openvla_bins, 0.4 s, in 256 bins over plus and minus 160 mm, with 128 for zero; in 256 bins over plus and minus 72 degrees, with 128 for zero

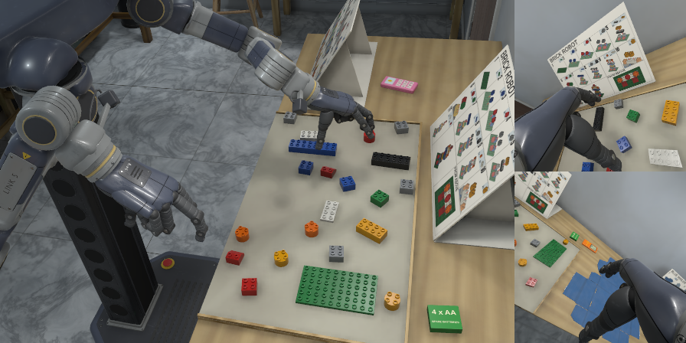R -142 83 847, 9 74 67, 97 10 -24, 96, tips 15 -12 123, 24 105 124, 6 106 125, -10 40 66, -21 39 60. L 197 -75 1242, 24 75 62, -97 25 7, 96, tips 15 12 123, 24 -105 124, 6 -106 125, -10 -40 66, -21 -39 60. Base. Camera 976, -9 -74 -67

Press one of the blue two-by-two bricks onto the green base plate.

128 128 128 128 128 128 255 128 128 128 128 128 128 128 128 128 128 128 128 128 128 128 116 139 175 130 114 132 255 128 128 128 128 128 128 128 128 128 128 128 128 128 128 128 128 128 128
